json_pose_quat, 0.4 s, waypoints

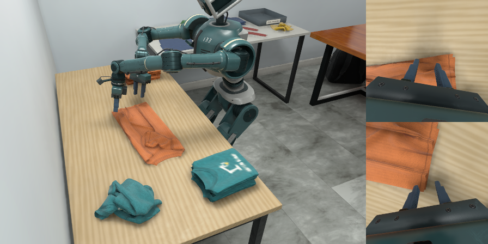R 444 -89 850, 18 9 -98, 55 -84 3, 40. L 586 20 858, 21 7 -97, -24 -96 -13, 40. Base. Camera 710 1276 1619, -29 -77 -57, -93 36 0
{"right": {"position": [0.444, -0.089, 0.850], "rotation": [0.015, -0.953, -0.286, -0.100], "gripper": 0.040}, "left": {"position": [0.586, 0.020, 0.858], "rotation": [0.051, -0.985, 0.129, -0.100], "gripper": 0.040}, "base": [0.000, 0.000, 0.000]}

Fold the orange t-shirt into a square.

{"right": {"position": [0.432, -0.082, 0.831], "rotation": [0.069, -0.986, -0.092, -0.123]}, "left": {"position": [0.581, -0.049, 0.834], "rotation": [0.076, -0.988, -0.061, -0.121]}}
